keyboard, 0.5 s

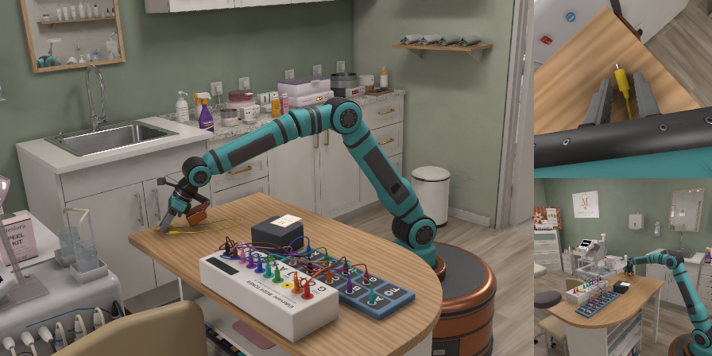R -393 724 1699, -58 81 -10, -16 0 99, 28. Base. Camera 740, -2 32 95, 100 6 0

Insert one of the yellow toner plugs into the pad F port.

> x28
